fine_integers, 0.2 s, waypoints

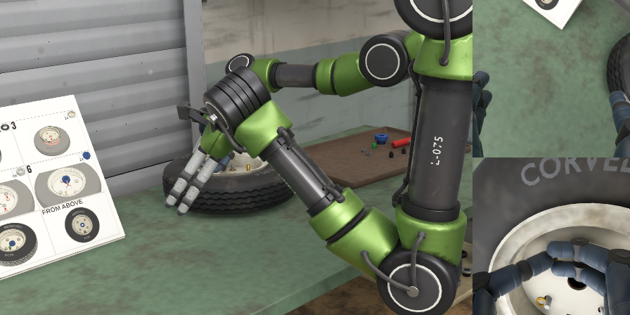R 757 66 54, 10 19 -98, 14 -98 -17, 0, tips 0 -7 129, 12 4 130, -12 6 131. L 499 297 152, 58 10 -81, 43 -88 20, 126, tips 0 75 146, 12 -74 146, -12 -74 146. Base. Camera -339 933 505, 72 -63 -29, -66 -75 -4
75659,6564,5383,-29478,-1919,-1742,0,0,-690,12903,1152,449,12996,-1152,633,13095,49940,29728,15171,28382,7551,9439,12610,0,7483,14564,1152,-7413,14645,-1151,-7394,14648,0,0,0

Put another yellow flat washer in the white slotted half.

75681,6629,5320,-29484,-1915,-1745,894,0,-1450,12951,1151,1370,13051,-1152,1387,13037,49946,29748,15169,28378,7553,9434,12610,0,7405,14588,1152,-7371,14627,-1152,-7345,14679,2,5,2
